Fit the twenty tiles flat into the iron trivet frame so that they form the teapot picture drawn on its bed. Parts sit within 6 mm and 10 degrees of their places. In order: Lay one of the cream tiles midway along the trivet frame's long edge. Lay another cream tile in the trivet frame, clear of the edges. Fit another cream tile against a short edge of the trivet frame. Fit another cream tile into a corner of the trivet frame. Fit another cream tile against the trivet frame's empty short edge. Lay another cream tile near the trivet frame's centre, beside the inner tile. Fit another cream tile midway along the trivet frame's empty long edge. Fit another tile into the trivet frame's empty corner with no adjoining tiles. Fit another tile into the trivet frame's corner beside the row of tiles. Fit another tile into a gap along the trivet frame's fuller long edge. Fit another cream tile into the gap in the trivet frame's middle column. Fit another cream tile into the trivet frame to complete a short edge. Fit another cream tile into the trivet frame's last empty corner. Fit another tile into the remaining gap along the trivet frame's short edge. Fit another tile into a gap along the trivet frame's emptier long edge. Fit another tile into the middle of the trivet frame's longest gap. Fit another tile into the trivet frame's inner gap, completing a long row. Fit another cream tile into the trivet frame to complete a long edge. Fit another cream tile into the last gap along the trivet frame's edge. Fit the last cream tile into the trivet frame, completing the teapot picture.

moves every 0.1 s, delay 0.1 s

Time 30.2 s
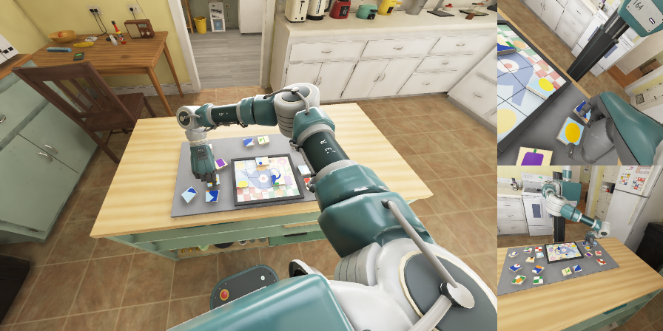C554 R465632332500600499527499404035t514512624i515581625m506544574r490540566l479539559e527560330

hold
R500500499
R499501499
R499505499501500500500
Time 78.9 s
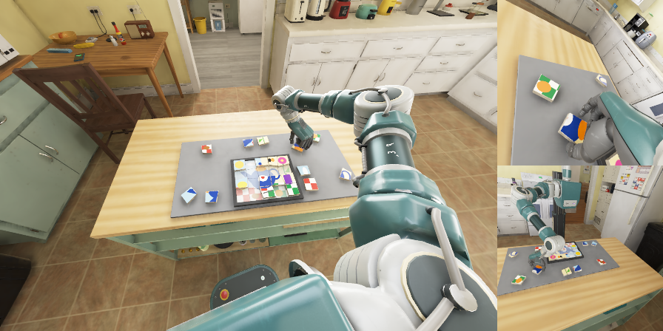C554 R555637377500600500584500446033t515513625i515580625m507544574r490540566l479539559e570557324

Ri500495500
Rt500504500i500495500
Rt500502500i500498500
Rt500506499i500493499m500500498r500500499l500500499
R499498499t501509498i501491498m500500497r500500497l501500497
R499491499m500500497
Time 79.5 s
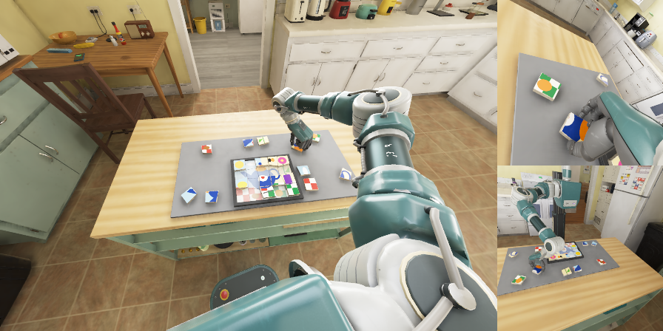C554 R555638377500600501584501446027t515517625i515575625m507544573r490540565l478539559e570558324

R499483498501501500500t500510499i501491499m500500497r500500497
R495480495501508500500t500510499m500500497r500500497l500500498
R490483490500516500500m500500497l500500498
R483490486500525500500m500500497r500500497l500501498
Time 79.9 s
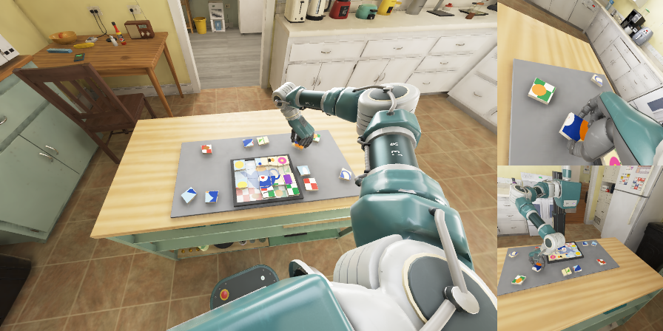C554 R554632376500600501580501440026t515518624i515574626m507544569r490540561l479539555e571556324

R480495483500532500500
R477498481500537501500i501490498m500500497r500501497l500501498
R477499479499539501500
R477499479500540500500m500500497l500501498
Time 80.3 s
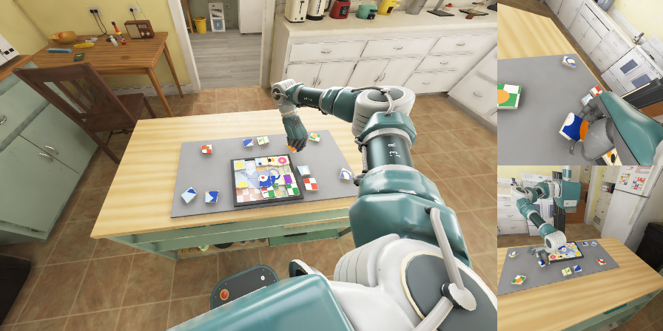C554 R546630369500600501545501411026t515518624i515574625m507544566r491541558l479541553e570557324

R477499479500540500500r499501498e511503495
R476499479500540500500
R476499479500540501500m500501499l500501499
R476500479500540501500
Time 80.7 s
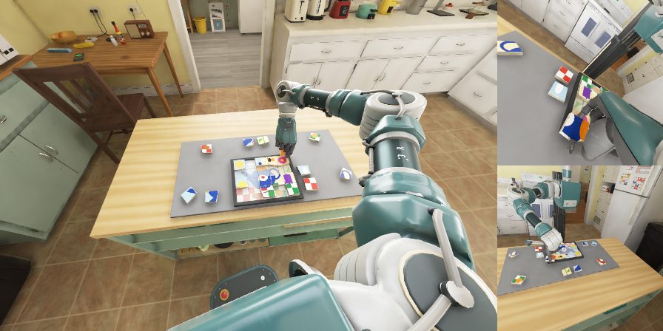C554 R536630361501600501491501400026t515518625i515574625m507544564r490542556l478541551e574558322

R476499479500541501500r500502499
R476499479500541501500
R476500479500540501500
R476500479500540500500
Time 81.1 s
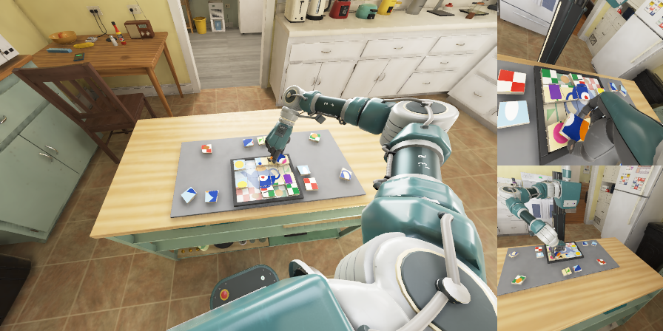C554 R527630353500600500438500421026t515518625i515574625m507545563r490543556l478542551e585559316

R476500479501540500500e526494479
R477500480501538501500
R479500482501535501500
R484501486500528501500
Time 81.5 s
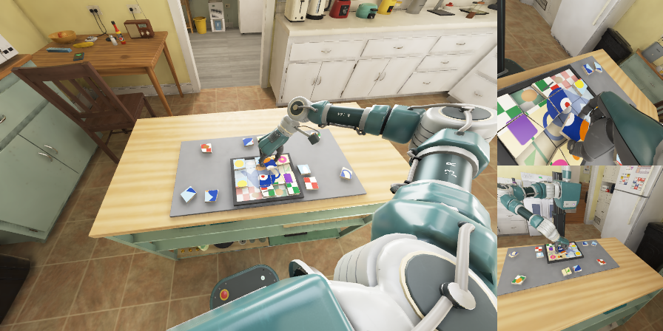C554 R517629346500600500407500464026t515518625i515574625m507545563r490543556l478542551e595556308

R488502489500520501500
R493501494501510500500
R497500497501503500500
hold
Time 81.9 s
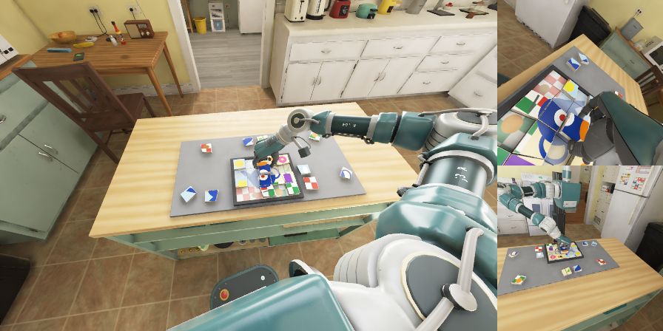C554 R513630342500600500401500488026t515518625i515574625m507545563r490543556l478542551e599556304

hold
R500499498501500500500
R500501497505500501500
R500503497509500501500
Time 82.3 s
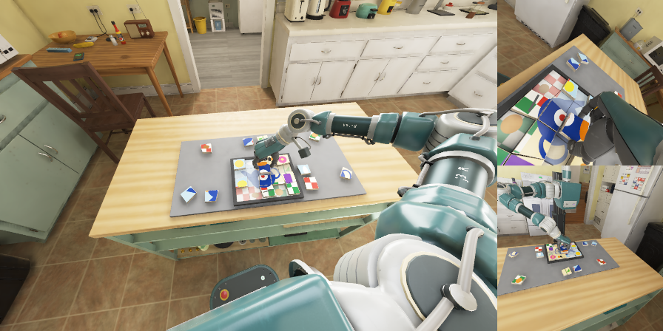C554 R513630342499600501401500488026t515518625i515574625m507545563r490543556l478542551e599556303

R500504497508500501500
R499504498
hold
hold
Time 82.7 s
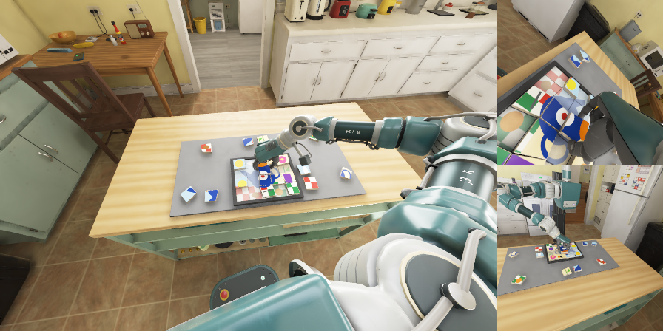C554 R513631342498600510401499488026t515518625i515574625m507545563r490543556l478542551e601556301

R499500497
R499499495
R500499496
R500500498499500500500
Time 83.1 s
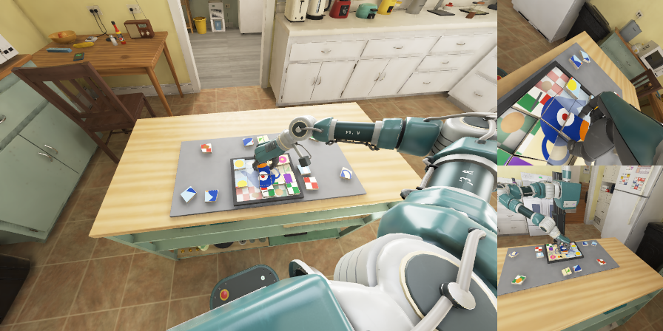C554 R513632341498600509401499488026t515518625i515574625m507545563r490543556l478542551e601556301

R500501501494500499500
R499502502490500499500
R498503502
R499505500497500500500
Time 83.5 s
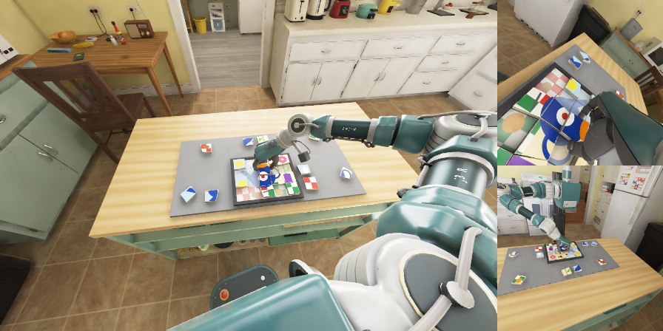C554 R513632342499600500401499488026t515518625i515574625m507545563r490543556l478542551e600557303

R499505498
hold
R499501499
hold
